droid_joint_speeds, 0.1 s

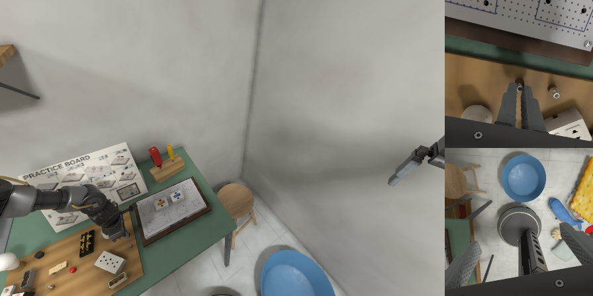R joints 167 61 -135 140 -84 40 -163, 310 -400 545, 0 0 -100, -64 -77 0, 110. L joints 68 51 -123 87 -39 -11 -113, 413 437 39, 0 0 -100, -85 -52 0, 8. Torso joints 933. Base. Head 1 43. Camera 133 1 833, 73 1 -69, 1 -100 0

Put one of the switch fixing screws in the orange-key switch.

[0.00, 0.01, 0.00, 0.00, 0.00, -0.01, 0.00, 0.00, 0.14, 0.10, 0.01, 0.20, -0.13, -0.04, 0.06, 0.94, 0.002, 0.000, 0.000, 0.00, 0.00, 0.00]
